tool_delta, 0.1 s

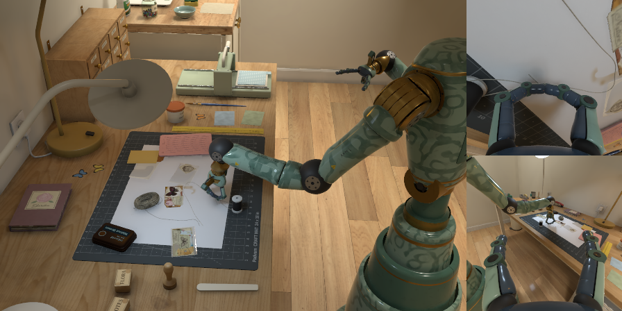R 349 695 1441, -74 7 -66, -66 -17 73, 83, tips 0 -50 96, 0 49 97. L -55 927 1175, -14 99 10, -78 -17 60, 0, tips 0 4 83, 0 -3 83. Camera 940, 0 56 83, 100 0 0

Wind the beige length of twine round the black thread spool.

R500500500500500500500 L500499505500500500500t500499499i500503499
